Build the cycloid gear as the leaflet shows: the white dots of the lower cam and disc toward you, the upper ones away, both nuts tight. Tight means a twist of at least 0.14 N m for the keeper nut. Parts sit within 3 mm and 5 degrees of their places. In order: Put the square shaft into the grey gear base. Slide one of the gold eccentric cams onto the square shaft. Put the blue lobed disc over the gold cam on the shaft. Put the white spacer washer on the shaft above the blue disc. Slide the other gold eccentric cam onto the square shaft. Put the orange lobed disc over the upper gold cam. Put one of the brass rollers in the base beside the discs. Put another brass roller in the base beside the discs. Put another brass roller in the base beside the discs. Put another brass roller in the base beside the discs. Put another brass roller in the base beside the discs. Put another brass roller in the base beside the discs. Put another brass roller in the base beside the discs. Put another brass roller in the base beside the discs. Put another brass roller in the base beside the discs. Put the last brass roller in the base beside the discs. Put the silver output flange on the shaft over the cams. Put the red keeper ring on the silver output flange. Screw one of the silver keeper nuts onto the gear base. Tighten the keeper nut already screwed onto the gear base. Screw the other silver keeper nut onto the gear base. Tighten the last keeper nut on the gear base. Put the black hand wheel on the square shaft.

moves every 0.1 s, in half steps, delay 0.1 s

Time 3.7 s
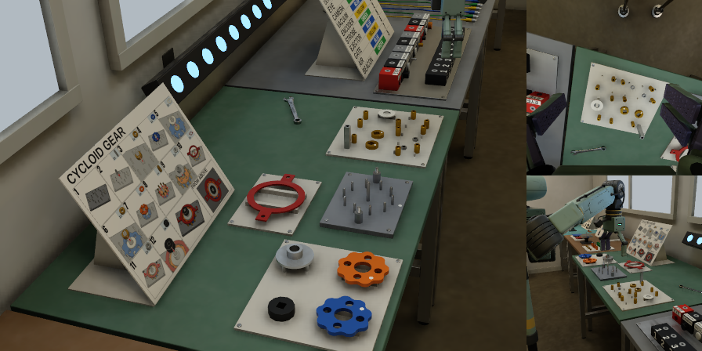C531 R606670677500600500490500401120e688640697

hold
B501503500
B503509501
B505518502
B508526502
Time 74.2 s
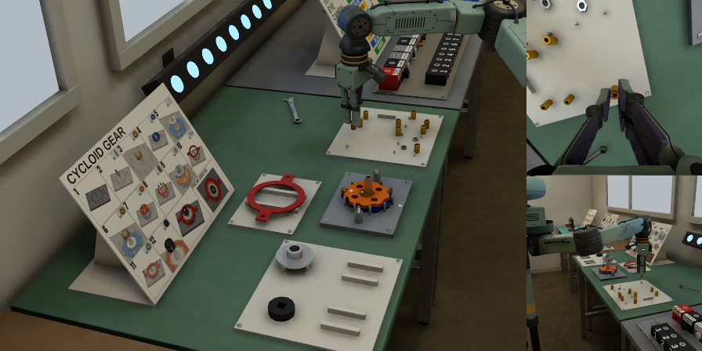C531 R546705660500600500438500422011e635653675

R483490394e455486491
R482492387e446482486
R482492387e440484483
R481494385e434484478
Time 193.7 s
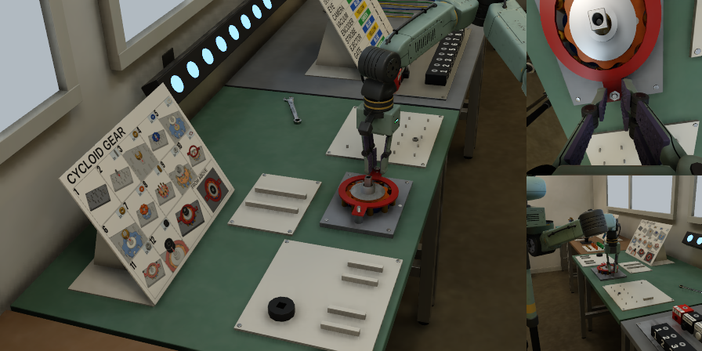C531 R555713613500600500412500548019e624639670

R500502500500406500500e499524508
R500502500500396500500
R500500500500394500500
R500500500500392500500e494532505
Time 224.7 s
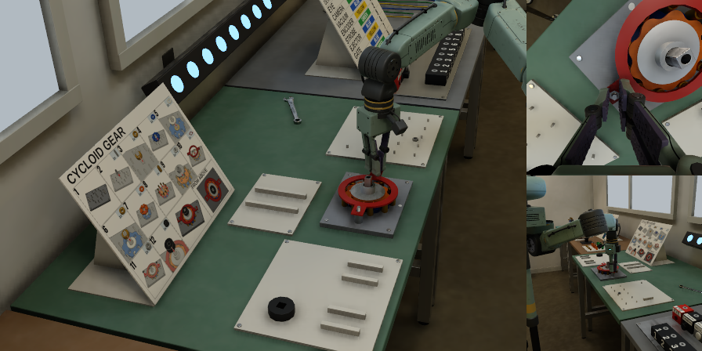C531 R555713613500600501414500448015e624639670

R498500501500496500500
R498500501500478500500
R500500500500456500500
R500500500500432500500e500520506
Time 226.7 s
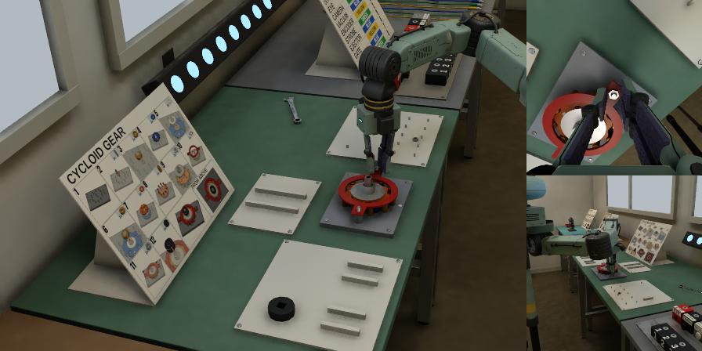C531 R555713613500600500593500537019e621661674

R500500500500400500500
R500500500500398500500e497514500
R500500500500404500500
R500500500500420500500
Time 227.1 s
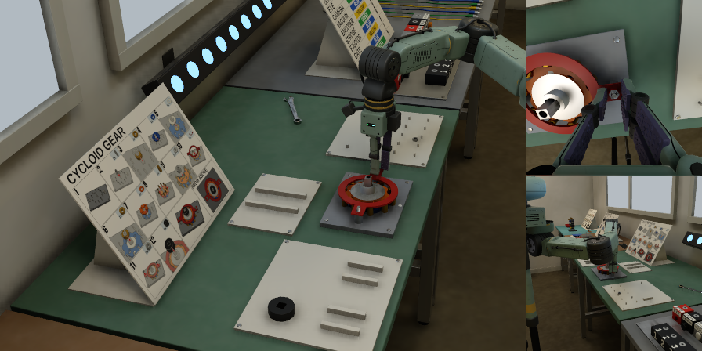C531 R555713613500600500541500591019e621665674

R500500500500442500500
R500500500500468500500
hold
hold
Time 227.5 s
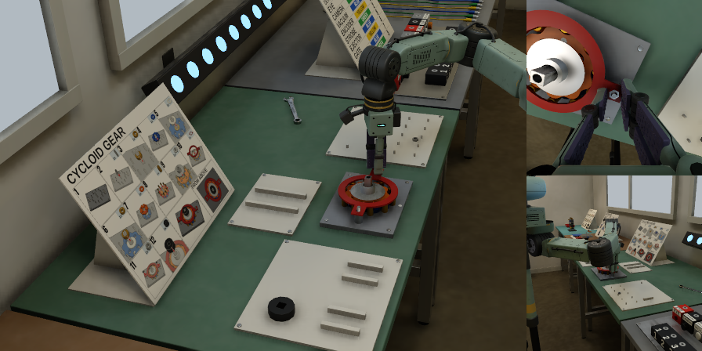C531 R555713613500600500497500600019e620668674

hold
R500500500500502500481
Re500492500
hold
hold
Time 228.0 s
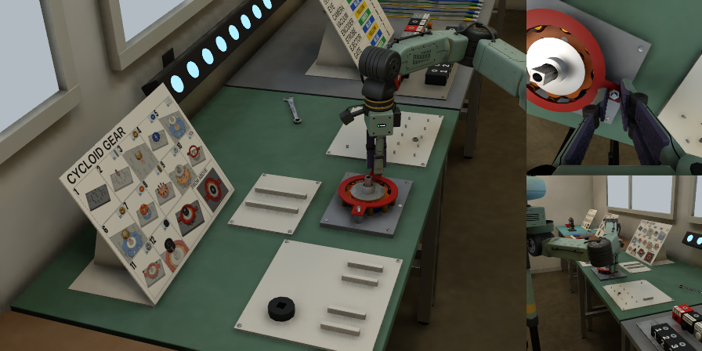C531 R555713613500600500497500600015e620667674

hold
hold
hold
hold
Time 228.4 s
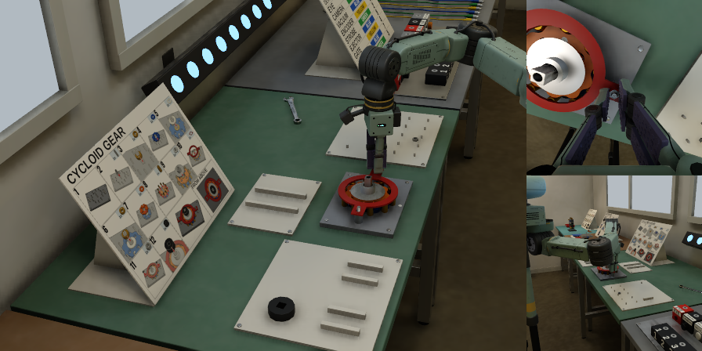C531 R555712613500600500497500600012e620667674

R500502500500510500500
R500502500500532500500
R500502500500560500500e503488500
R500502500500584500500
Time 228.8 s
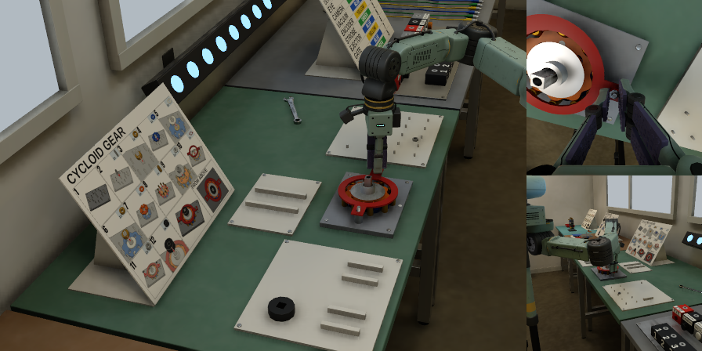C531 R555713613500600500508500600012e620667674

R501502502502598499500
R501500502502606499500e503478500
R501500502502608499500
R503500500500608500500e504478499
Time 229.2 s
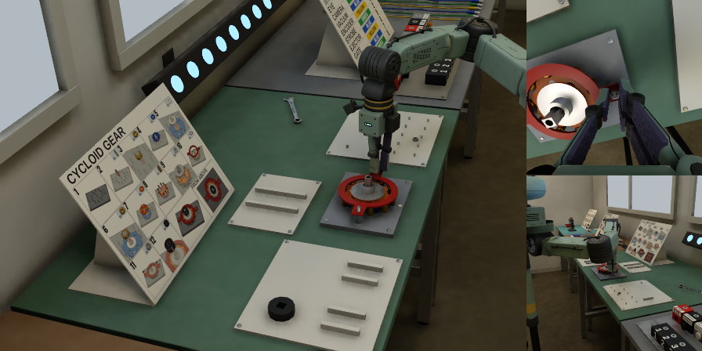C531 R555713613500600500569500572012e621663674

R503500500500604500500
R504500499500606500500e504480499
R503500497499606498500e503474497
R503500497499608498500
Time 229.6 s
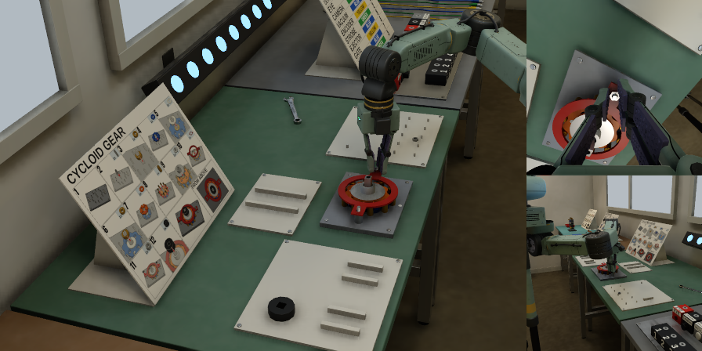C531 R555713614499600501600501502013e622659674

R502500496499604498500e499478496
R500500497500606500500
R502500499500606500500e502474496
R502500496499604498500
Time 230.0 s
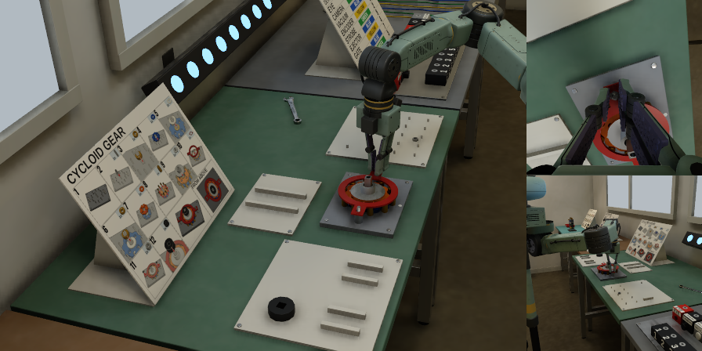C531 R555713614500600501571501429012e623654673

R503500497499606498500e505472496
R503500497498606501500
R502500499500594500500e505476496
R502500499499574498500
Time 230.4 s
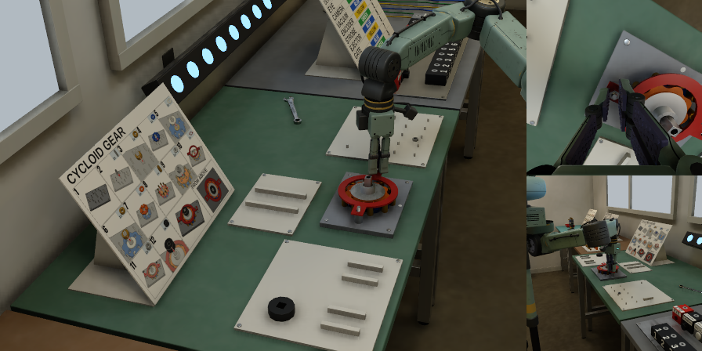C531 R555713614500600501500501400012e623648672

R500500497499564498500e502480496
R499498498498558501500
R499498498498558501500
R499498498500556500500
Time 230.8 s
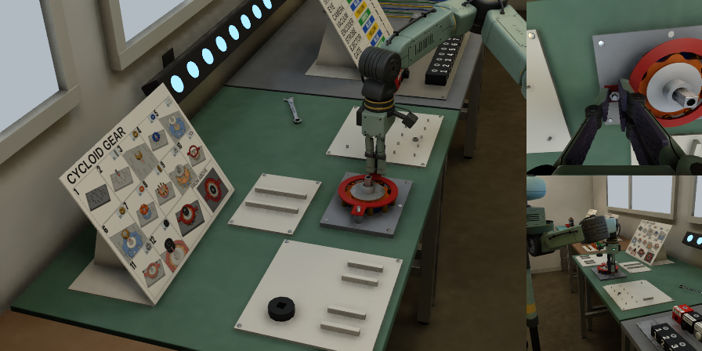C531 R555713613500600500452501412012e624644671

R502498499500554500500e502478493
R502498499500554500500
R502498499500544500500
R502498499500522500500
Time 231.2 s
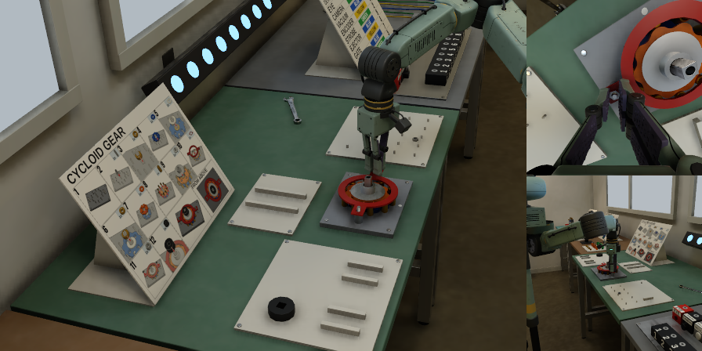C531 R555713613500600500420500439012e624640670

hold
hold
R502498499500498500514
R502498499500498500508
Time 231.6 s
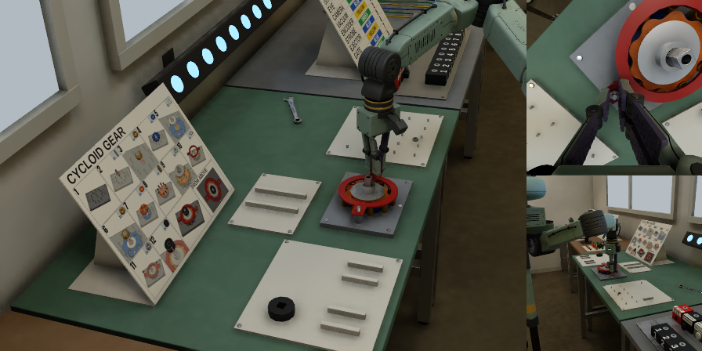C531 R555713613500600501415501448011e624640670

hold
R500500500
R498502501500496500500
R500500500500480500500
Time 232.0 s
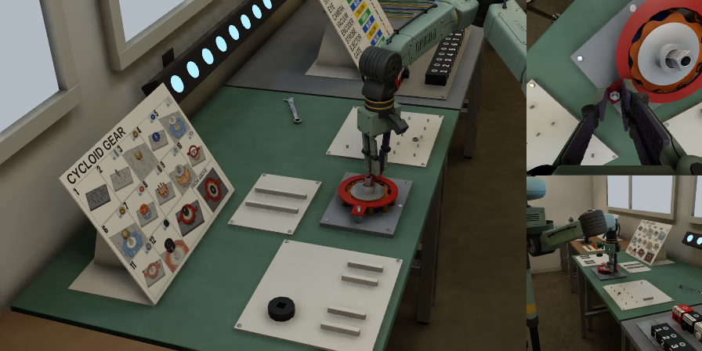C531 R555713613500600501415501447019e624640670

R500500500500456500500
R500500500500430500500e501518507
R500500500500410500500
R500500500499404498500e495528507
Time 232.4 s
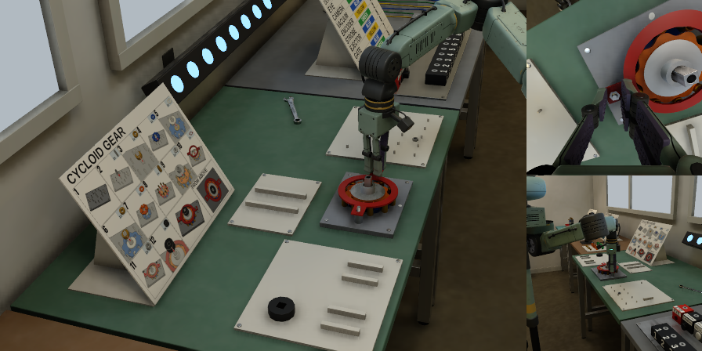C531 R555713613500600501437500423019e624643671

R500500500499400498500
R500500500500400500500e497526505
R500500500501400502500
R500500500500400500500e494522502
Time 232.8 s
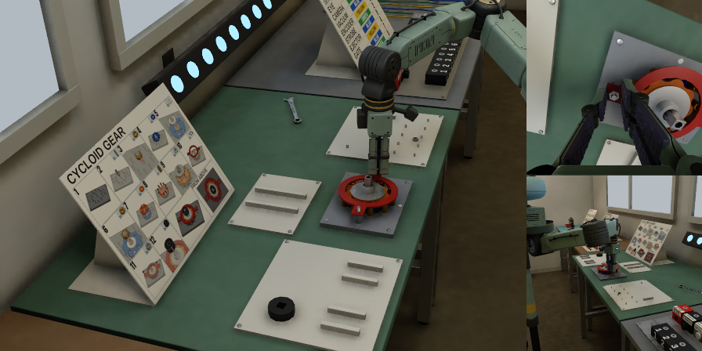C531 R555713613500600500505500400019e623649673

R500502500500400500500
R500500500500400500500e493524501
R500500500500402500500
R500500500500400500500e496518501
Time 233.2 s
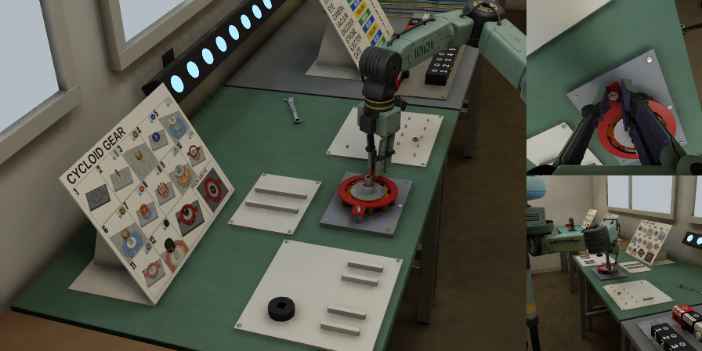C531 R555713613500600500573500431019e623655674

R500500500500400500500
R500500500500400500500e494516500
R500502500500402500500
R500500500500400500500
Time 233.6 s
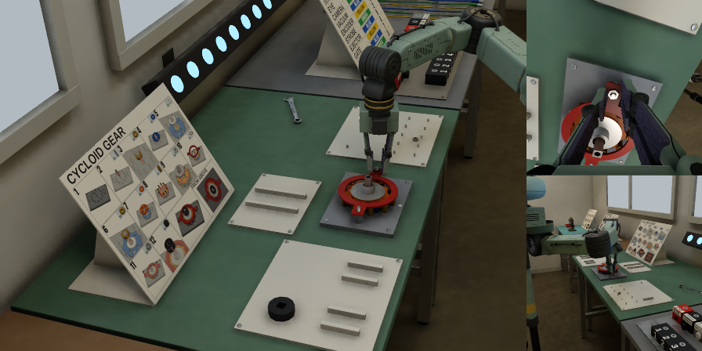C531 R555713613500600500600500500019e622659674

R500500500500400500500e494518500
R500500500500400500500
R500500500501402502500e496512498
R500500500500400500500
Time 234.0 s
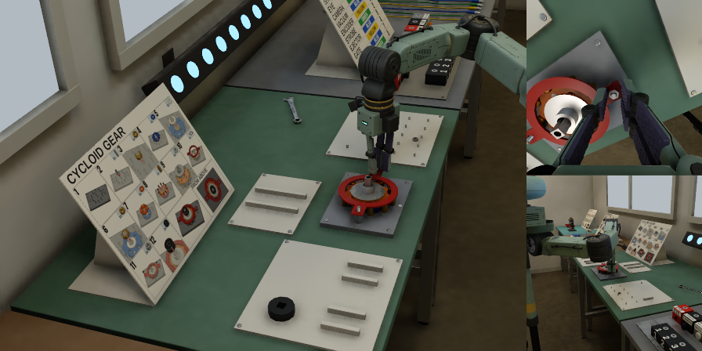C531 R555713613500600500572500569019e621664674

R500500500500402500500e496512498
R500500500500420500500
R500500500500442500500
R500500500500470500500
